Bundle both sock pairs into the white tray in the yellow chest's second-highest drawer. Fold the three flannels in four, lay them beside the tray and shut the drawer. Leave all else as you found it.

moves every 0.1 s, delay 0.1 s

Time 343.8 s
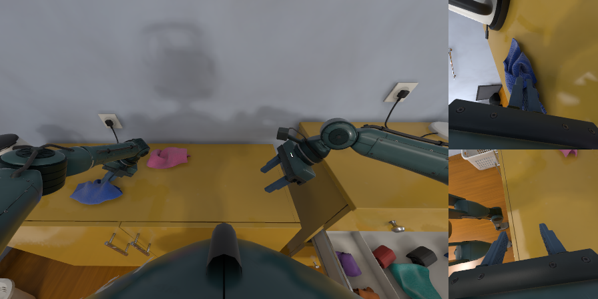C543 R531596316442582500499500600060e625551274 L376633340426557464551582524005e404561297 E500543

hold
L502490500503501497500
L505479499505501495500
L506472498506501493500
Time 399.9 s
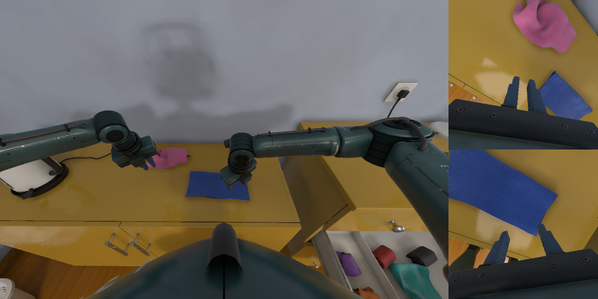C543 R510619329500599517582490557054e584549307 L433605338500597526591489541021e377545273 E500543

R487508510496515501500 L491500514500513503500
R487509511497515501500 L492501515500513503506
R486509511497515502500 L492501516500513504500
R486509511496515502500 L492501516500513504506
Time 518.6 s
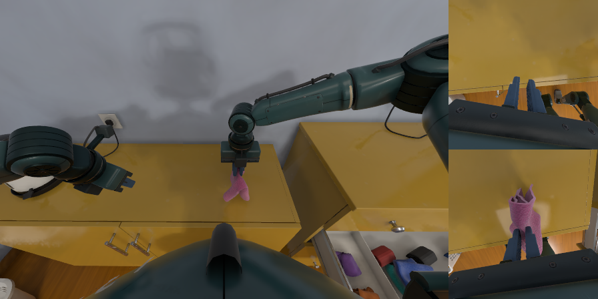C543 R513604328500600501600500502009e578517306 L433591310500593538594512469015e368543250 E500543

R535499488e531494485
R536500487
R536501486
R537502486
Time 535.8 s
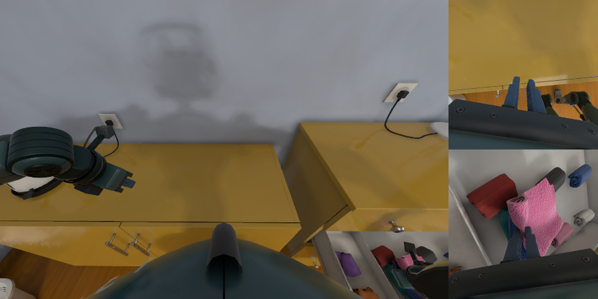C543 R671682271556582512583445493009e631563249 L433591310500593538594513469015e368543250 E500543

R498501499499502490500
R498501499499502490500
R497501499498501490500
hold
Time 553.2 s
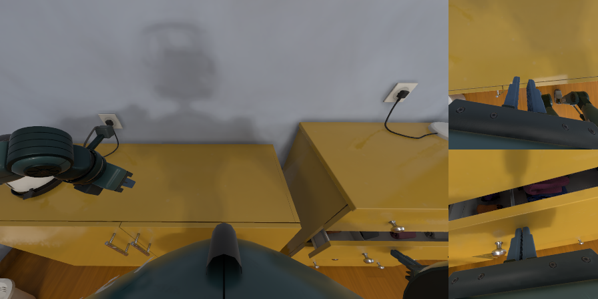C543 R662669290500563578600500501002e608595212 L433591310500593538594513469015e368543250 E500543

hold
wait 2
R500501502501500500500
R500501504
R500502507501500501500
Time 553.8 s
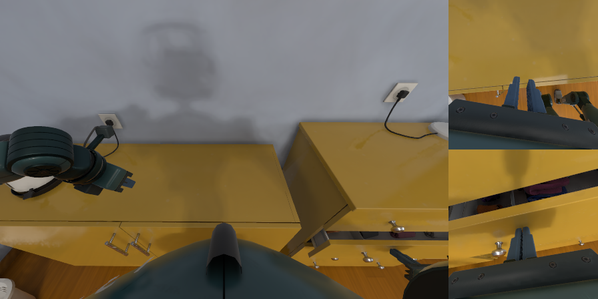C543 R662669290500562578600500501002e608595213 L433591310500593538594513469015e368543251 E500543

R499502508501499501500
R499502508501499500500
R500502507501500500500
R500501498500500500500
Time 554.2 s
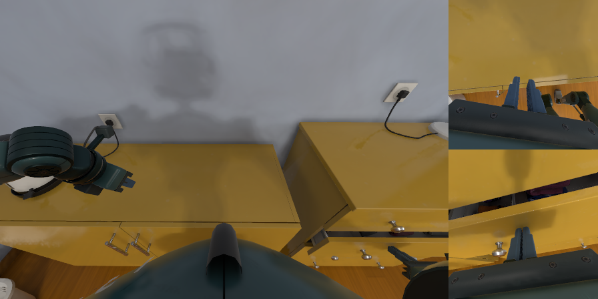C543 R662669292499561579600500501002e608596215 L433591310500593538594513469015e368543250 E500543

hold
hold
hold
R500500500
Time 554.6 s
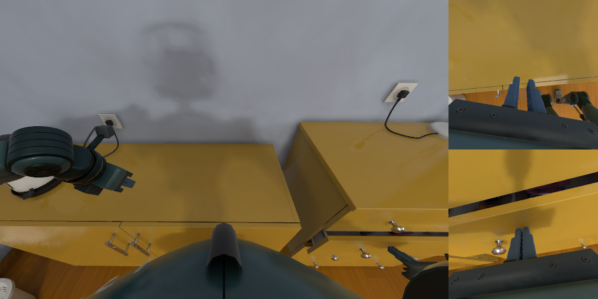C543 R662669292499561579600500501002e608596215 L433591310500593538594513469015e368543250 E500543

hold
R500500501
R500500503
R501500506
R501500506501501500500
R500500506
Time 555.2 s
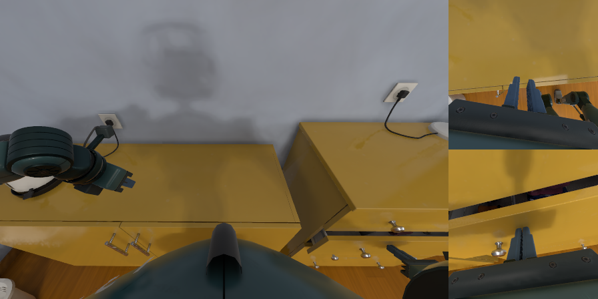C543 R662669293499561579600500501002e608597216 L433591310500593538594513469015e368543250 E500543

R500500507
R500500509
R500500509
R500500508
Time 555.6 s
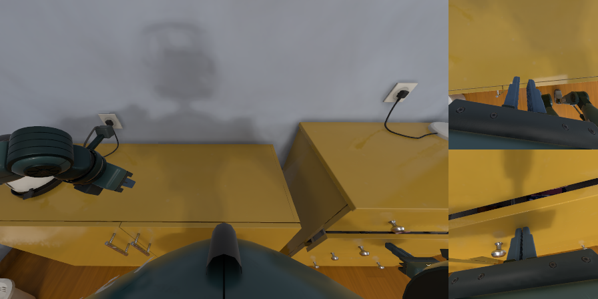C543 R662669296499561579600500500002e608597217 L433591310500593538594513469015e368543250 E500543

R500500507
R500500508
R500500508
R499500508
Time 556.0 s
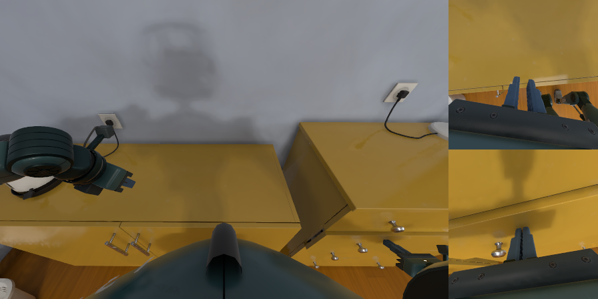C543 R662669299499561579600500500002e608598220 L433591310500593538594513469015e368543250 E500543

R499500506
R500500505
R500501504
R500501504
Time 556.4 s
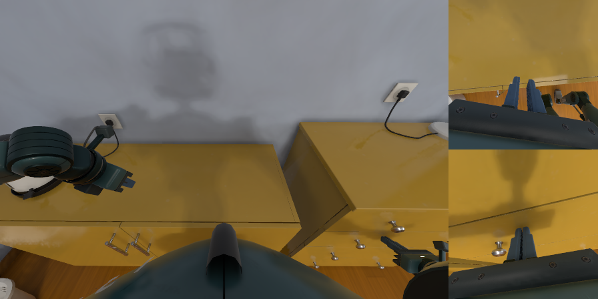C543 R662669301500561580600500500002e608598221 L433591310500593538594513469015e368543250 E500543

R500500505
R500500506
R500500508
R500500509
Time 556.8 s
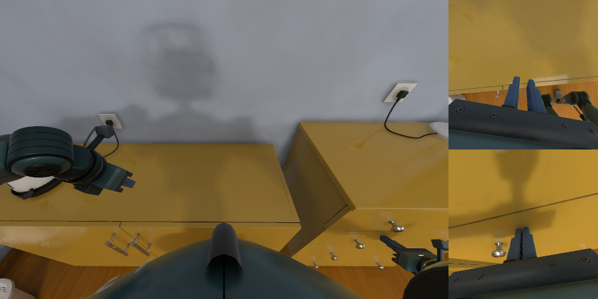C543 R662670302499561579600500500002e608599223 L433591311500593538594513469015e368543251 E500543

R500500510
hold
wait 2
R500499502 L501500501500500500510
R500497493500499499500 L501500501500500500520
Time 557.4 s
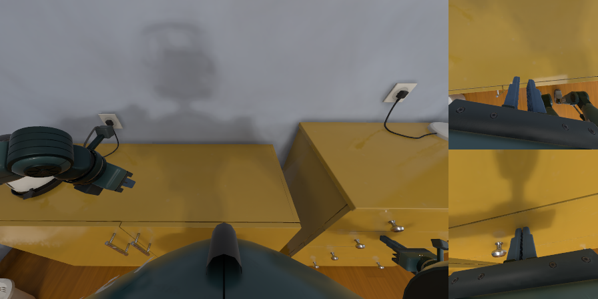C543 R662670302500561579600500500002e608599223 L433591311500593538594513469015e368543251 E500543

R500495484
R499495477499500500520 L499500500500500500518
R499494474497500500500
R500491472494500500538 L500500500500500500515
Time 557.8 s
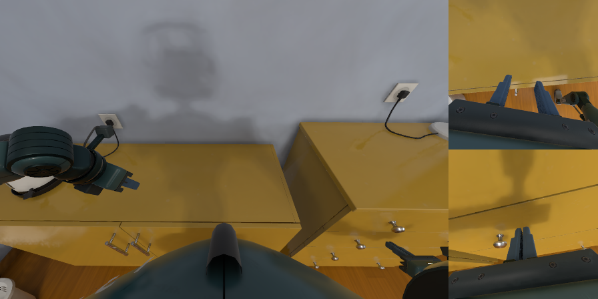C543 R662668294499562578600500501007e607598217 L433591311500593538594513469046e368543251 E500543

R500489470493500500500
R500488469493500500539 L500500500500500500515
R499488469493500500500
R499487470493500500538 L500500500500500500516
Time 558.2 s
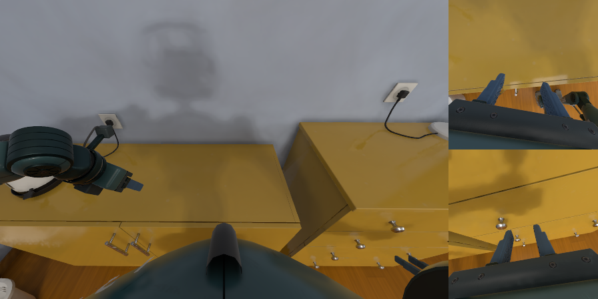C543 R661662280500571570600500501047e607590201 L433591311500593538594513469070e368543250 E500543

R498486471492499500500
R498484472491499500537 L500500500500500500518
R498483472491500500500
R498483473491500500536 L500500500500500500518
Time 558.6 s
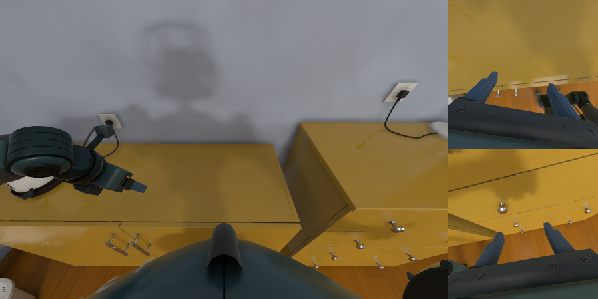C543 R661657269499578562600499502079e608583193 L433591311500593538594513469096e368543250 E500543

R498485476491500500500
R498487480491500500500
R498490485
R499494491e502488495
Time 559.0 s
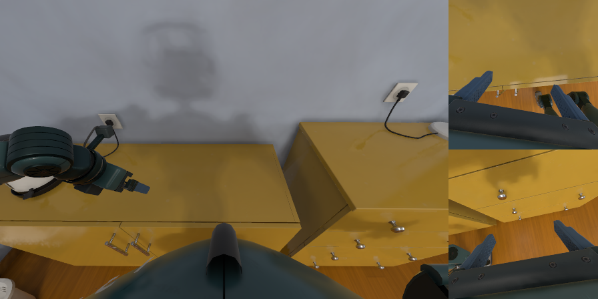C543 R660651259500586552600499501110e610572186 L433591310500593538594513469110e368543250 E500543

hold
R500499499
R500500500
hold
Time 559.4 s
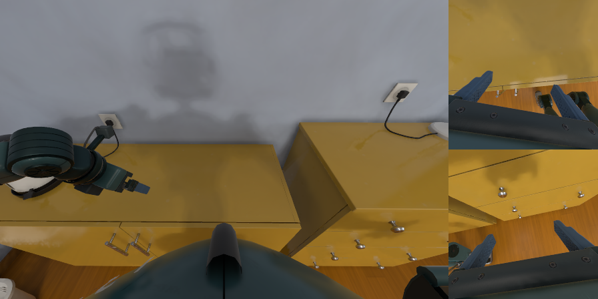C543 R660650258500586551600499501110e610569184 L433591310500593538594513469110e368543250 E500543

hold
hold
hold
hold
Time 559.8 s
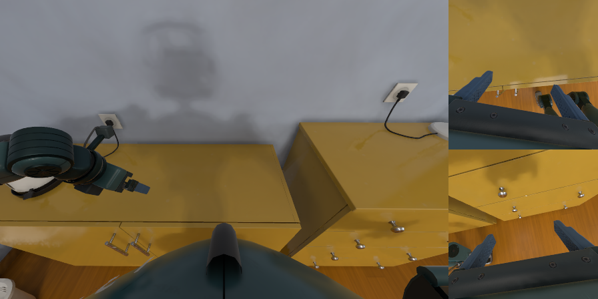C543 R660650258500586552600500501110e610569184 L433591310500593538594513469110e368543250 E500543

hold
hold
hold
hold
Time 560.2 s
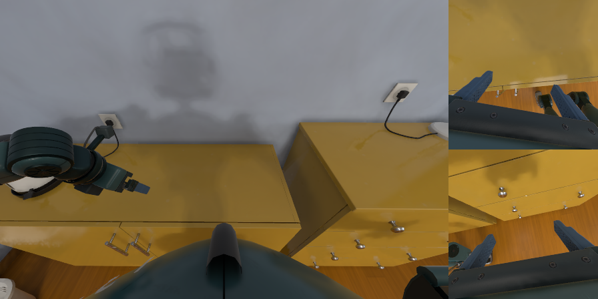C543 R660650258500586552600500501110e610569184 L433591310500593538594513469110e368543250 E500543

done
